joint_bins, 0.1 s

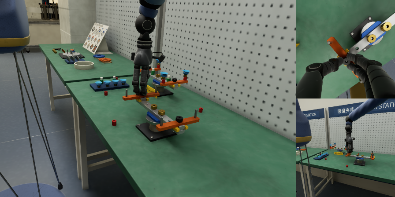R joints 99 51 -121 127 -68 -10 -65, 564 -279 128, 1 -1 -100, -67 -74 0, 8, tips 0 -17 175, 15 12 177, -15 14 177. Torso joints 830. Base. Camera 152 -1046 446, 46 80 -38, 88 -48 6

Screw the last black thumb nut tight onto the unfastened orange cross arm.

126 128 128 127 128 126 162 0 128 128 128 128 128 128 128 128 128 131 128 128 128
